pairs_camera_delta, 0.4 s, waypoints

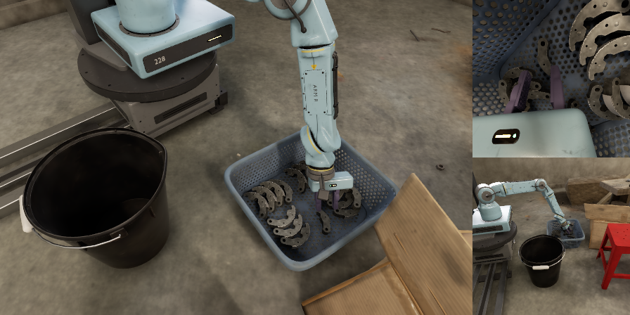R 226 129 770, 11 92 37, -99 11 2, 33. Camera 743, 0 -64 -77

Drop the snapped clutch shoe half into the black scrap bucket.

position x=+4 y=+45 z=+18 rotation rx=+0.7 ry=+0.2 rz=+0.3
